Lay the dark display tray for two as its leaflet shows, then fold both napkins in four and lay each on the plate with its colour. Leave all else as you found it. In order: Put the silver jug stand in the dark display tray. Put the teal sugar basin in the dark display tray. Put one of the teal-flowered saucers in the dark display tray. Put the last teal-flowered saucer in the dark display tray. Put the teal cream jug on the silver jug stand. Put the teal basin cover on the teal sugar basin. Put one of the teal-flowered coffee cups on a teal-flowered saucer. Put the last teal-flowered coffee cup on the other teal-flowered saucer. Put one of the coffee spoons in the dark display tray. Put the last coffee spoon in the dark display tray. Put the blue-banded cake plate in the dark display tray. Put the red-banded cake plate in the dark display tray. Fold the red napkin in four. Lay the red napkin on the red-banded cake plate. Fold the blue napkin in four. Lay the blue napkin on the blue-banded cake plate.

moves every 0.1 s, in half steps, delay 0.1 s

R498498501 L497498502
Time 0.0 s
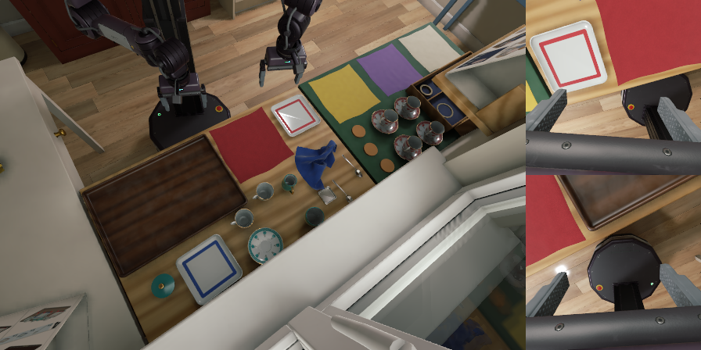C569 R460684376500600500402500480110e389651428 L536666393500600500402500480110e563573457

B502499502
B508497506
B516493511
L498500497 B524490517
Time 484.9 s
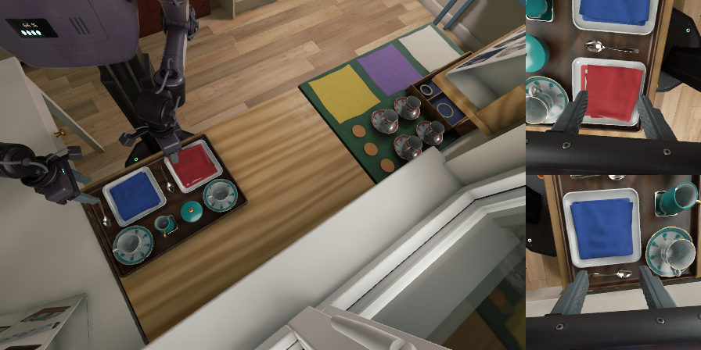C569 R406678298522598502555489417060e319593296 L453680331493600496445500584060e456641422

L501498502
hold
hold
hold
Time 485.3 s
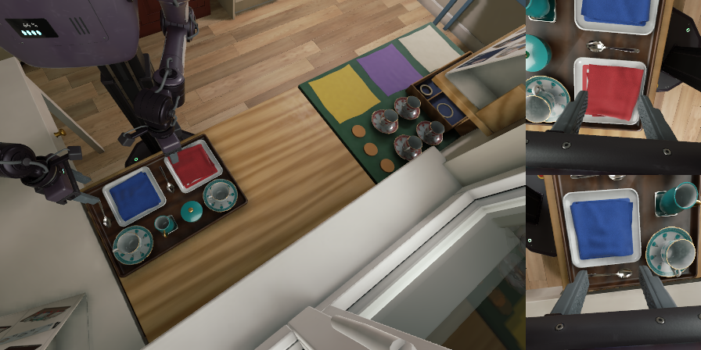C569 R406678298522598502555489417060e319593296 L453679331494600496445500584060e456642421

hold
hold
hold
hold
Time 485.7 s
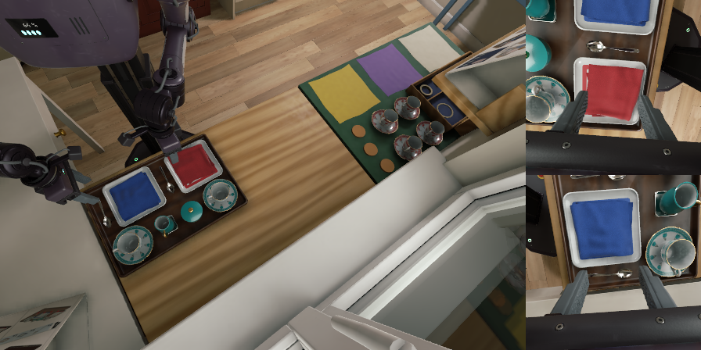C569 R406678298522598502555489417060e319593296 L453679331494600496445500584060e456642421

hold
hold
hold
hold
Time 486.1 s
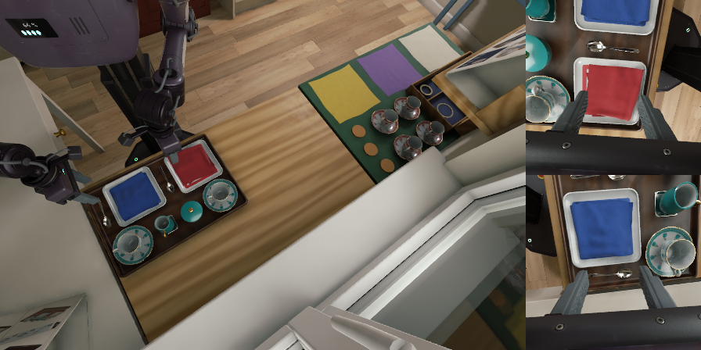C569 R406678298522598502555489417060e319593296 L453679331494600496445500584060e456642421

done
